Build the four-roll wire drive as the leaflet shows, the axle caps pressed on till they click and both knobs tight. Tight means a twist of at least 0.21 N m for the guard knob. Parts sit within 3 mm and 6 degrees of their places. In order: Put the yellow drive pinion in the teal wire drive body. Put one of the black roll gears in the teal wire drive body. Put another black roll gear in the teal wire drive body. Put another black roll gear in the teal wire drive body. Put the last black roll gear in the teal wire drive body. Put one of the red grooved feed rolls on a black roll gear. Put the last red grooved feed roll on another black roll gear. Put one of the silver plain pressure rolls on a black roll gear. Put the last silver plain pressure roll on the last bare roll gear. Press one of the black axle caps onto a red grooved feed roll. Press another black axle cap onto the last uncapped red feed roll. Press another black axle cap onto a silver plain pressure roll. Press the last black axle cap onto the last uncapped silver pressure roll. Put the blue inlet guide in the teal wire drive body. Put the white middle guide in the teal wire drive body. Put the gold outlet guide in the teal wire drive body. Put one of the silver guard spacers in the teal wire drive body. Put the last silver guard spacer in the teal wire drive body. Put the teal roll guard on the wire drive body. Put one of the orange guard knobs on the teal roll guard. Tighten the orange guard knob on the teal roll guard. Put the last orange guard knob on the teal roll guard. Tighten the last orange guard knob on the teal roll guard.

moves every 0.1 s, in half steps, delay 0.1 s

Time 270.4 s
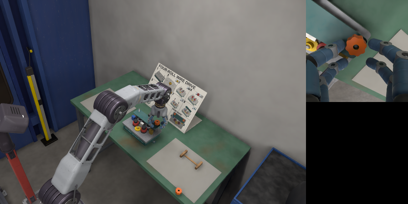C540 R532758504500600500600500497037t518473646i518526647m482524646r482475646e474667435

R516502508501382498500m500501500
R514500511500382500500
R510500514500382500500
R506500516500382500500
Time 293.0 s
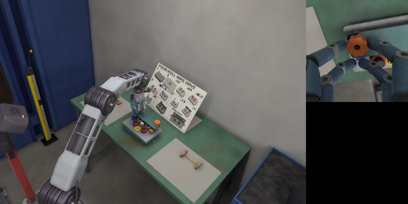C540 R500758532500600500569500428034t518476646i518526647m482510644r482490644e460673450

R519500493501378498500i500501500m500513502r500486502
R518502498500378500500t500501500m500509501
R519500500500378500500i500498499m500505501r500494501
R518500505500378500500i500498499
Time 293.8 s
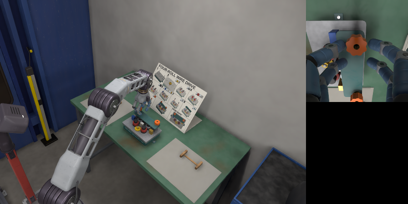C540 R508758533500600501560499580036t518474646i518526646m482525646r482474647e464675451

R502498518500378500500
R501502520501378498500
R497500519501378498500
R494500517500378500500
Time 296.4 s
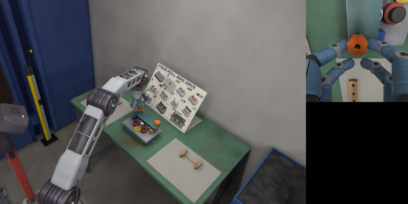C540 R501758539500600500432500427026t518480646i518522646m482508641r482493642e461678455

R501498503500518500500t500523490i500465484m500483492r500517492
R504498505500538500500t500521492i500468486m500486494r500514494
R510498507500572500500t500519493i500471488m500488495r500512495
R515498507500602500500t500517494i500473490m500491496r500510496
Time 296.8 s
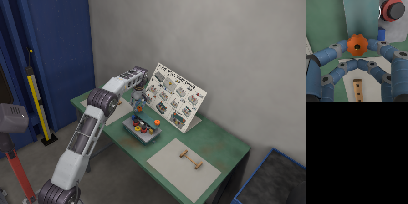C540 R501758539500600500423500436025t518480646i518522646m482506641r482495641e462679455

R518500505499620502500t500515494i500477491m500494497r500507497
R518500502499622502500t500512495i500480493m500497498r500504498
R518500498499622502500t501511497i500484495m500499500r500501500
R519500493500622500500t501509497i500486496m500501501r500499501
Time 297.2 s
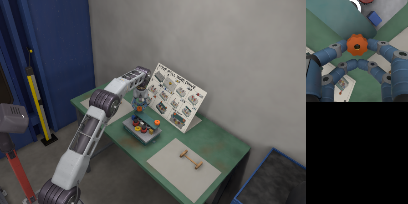C540 R504758540500600500400500509026t518480646i518522646m482506642r482495642e464681456

R517500489500622500500i500487496m500501501r500498501
R513500487499622502500t500508497i500488496m500502500
R510500485499622502500t500507498i500489497m500503501r500497501
R506500483499622502500i500490497m500503501r500497501
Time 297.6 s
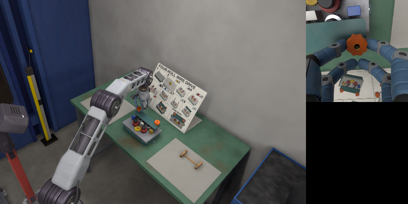C540 R508758538500600500442499582027t519479647i518522647m482508643r482493643e465681455

R503500481500622500500t500508498i500489497m500501501r500499500
R499500480499622502500t500509497i500488496m500499499r500501499
R493500481499622502500t500510497
R491500485499622502500t500509497m500499499
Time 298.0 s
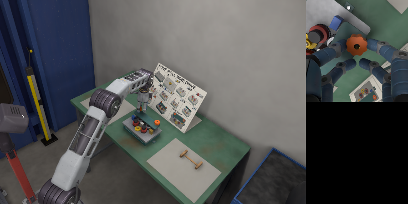C540 R508758534500600501525499597027t519479647i518522647m482510644r482491643e465677452

R487500487498622499500t500510497i500487496m500499500r500501500
R483500489498622499500i500486496m500499500r500502500
R483500494500622500500m500498499r500502499
R481500497501622503500m500499500
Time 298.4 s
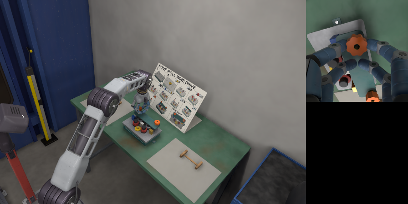C540 R506758531501600500590499544027t518479647i518522647m482509643r482492643e463674450

R480500501499622502500t500509497i500488496m500500501r500499500
R481500507499622502500m500502501r500498501
R483500511500622500500t500508498i500489497
R485500512500622500500i500490497m500502500r500497501
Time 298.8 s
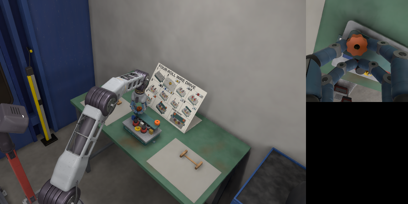C540 R502758531500600500592500460027t518479647i518522647m482509643r482493643e461672449

R487500516500622500500t500507498
R492502519499622502500m500502501
R497502519499622502500t500506498i500491497m500502501r500498501
R500502519499614502500
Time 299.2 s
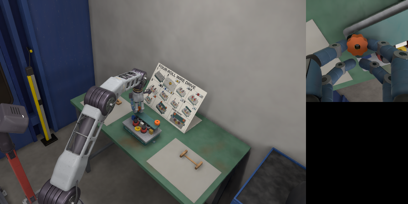C540 R499758534500600500529500404027t518479647i518523647m482511644r482490644e460674451

R500500512500574500500i500490497
R499500504500530500500t500506498i500489497r500501500
Rt500507497i500487496m500498499r500502499
hold
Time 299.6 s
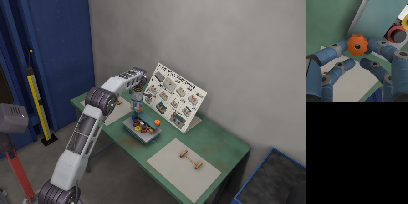C540 R499758537500600500474500403027t518479647i518523647m482512644r482489644e460676453

Rt500508497r500502499
Rt500510496i500484495m500496498r500504498
R498500499500490500500t500505498i500492498m500498499r500502499
R499500497500474500500t500500501i500500501m500501500r500499500
R501500491500446500500t500499500i500501500m500503501r500497501
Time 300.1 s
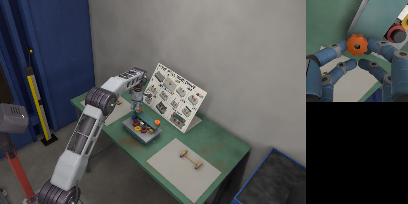C540 R499758537500600500477500403027t518479646i518522647m482508642r482493642e460676453

R502500487501414498500t500499500i500501500m500504501r500496501
R504500483501392498500t500499499i500501499
R506500483500386500500t500499500m500503501r500497501
R510500485500384500500t500495500i500504500m500506501r500494501
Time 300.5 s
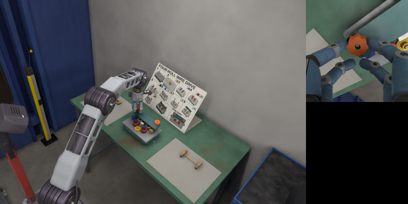C540 R499758534501600500531500405031t518478646i518525647m482512643r482489643e460674451

R511500486500384500500t500496500i500504500m500510502r500489502
R515500488501384498500i500503500m500511502r500488502
R519500493501384498500i500501500
R518500498500382500500i500498500m500505501r500494501
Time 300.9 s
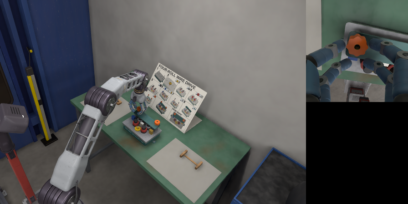C540 R502759531501600500591500458038t518474646i518528647m482520645r482480645e461672449

R518502502500382500500m500503501r500497501
R518500505500384500500r500498501
R517498506500384500500
R515500510500384500500
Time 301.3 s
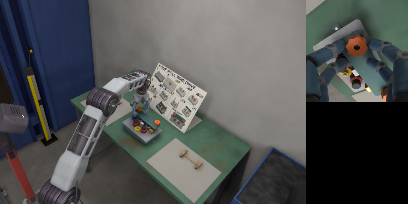C540 R505758531500600501592500539037t518473646i518526647m482525646r482475646e463674450

R510500514502384501500
R508502517501384498500
R505500518501384498500
R502500518501382498500
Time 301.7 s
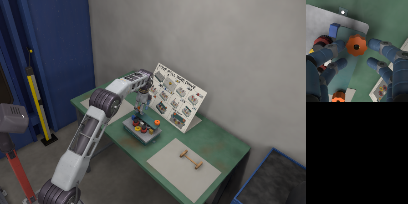C540 R508758534500600500534500594037t518473646i518526647m482525647r482474647e465677452

R498500518500384500500
R494500517500384500500
R490500515500384500500
R489500514501384498500
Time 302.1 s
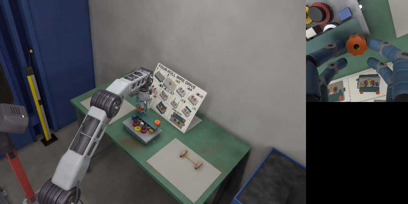C540 R508758538500600500454500589037t518473646i518526647m482525647r482474647e465681455

R485500512501384498500
R483502508500384500500
R482500502500382500500
R481500500500382500500
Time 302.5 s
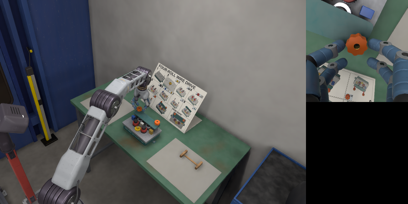C540 R505758540500600500403500526037t518473646i518526647m482525647r482474647e464682456

R482498495501384498500
R486500496500410500500
R492498497502452501500
hold
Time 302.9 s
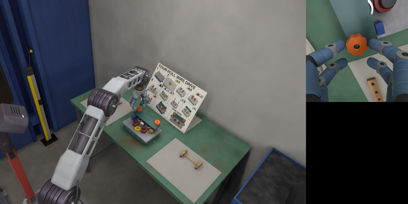C540 R501758539500600500413500451037t518473646i518526647m482525647r482474647e462680456

hold
hold
Rt500503500i500496500m500497500r500504500
Rt500504500i500495500m500495500r500505500
Rt500504500i500495500r500505500
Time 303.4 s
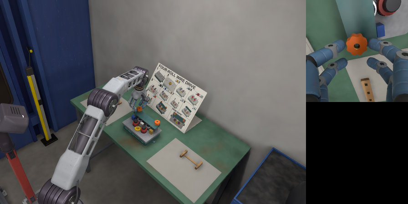C540 R501758540500600500416500446036t518474646i518525647m482525647r482475647e462679455

Rt500504500i500495500m500495500r500505500
Rt501500500i500499500m500499500r500501500
Rt500511496i500482493m500484494r500517494
Rt500523490i500466483m500469484r500531484
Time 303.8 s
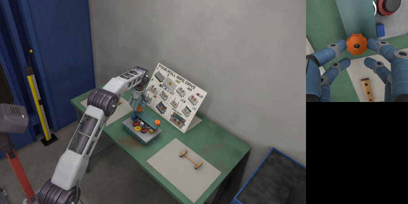C540 R501758540500600500416500446030t518477647i518523647m482520647r482480647e462679455

Rt500529486i500458476m500463478r500537478
R503500499500510500500t500526488i500461479m500477486r500523486
R506498502498526499500t500525489i500463481m500480490r500520490
R509498504498554499500t500524490i500465483m500483491r500517491
